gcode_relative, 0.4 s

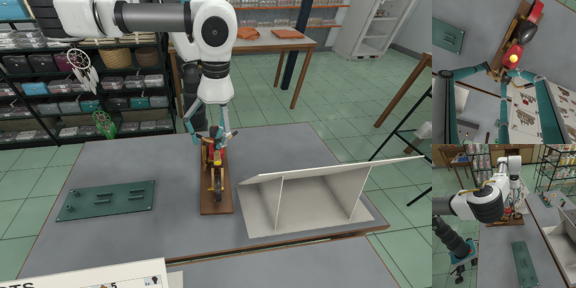R 606 -166 1031, 0 0 -100, 44 90 0, 45, tips 0 -54 199, 14 6 201, -15 8 201. Base. Camera 967 -351 1411, -64 33 -69, 46 89 0

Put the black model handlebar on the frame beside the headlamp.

G91 G1 X-1.0 Y-0.5 Z-5.9 A0.0 B0.0 C-1.1 S29.6
